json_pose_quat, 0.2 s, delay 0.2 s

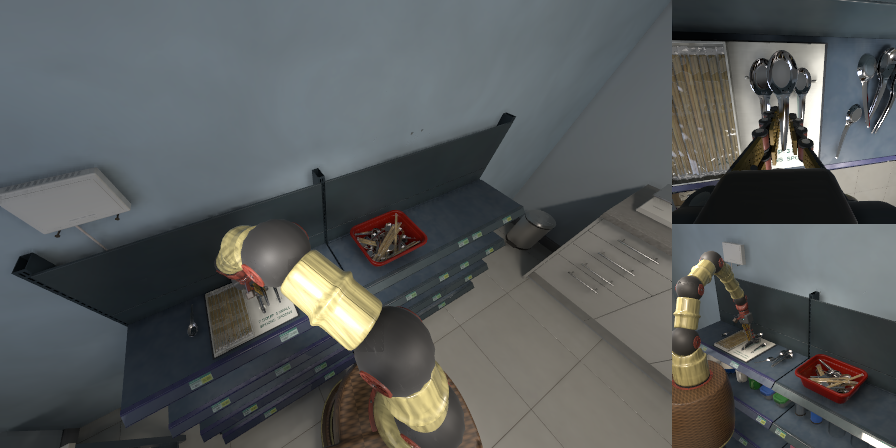R 521 396 79, 12 -13 -98, 29 -94 16, 14. Base. Camera 55 183 956, 65 -14 -75, -20 -98 1
{"arm": {"position": [0.521, 0.396, 0.079], "rotation": [0.072, 0.984, 0.153, 0.051], "gripper": 0.014}, "base": [0.000, 0.000, 0.000]}

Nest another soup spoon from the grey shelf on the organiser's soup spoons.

{"arm": {"position": [0.514, 0.421, 0.073], "rotation": [0.129, 0.979, 0.155, 0.017], "gripper": 0.009}}
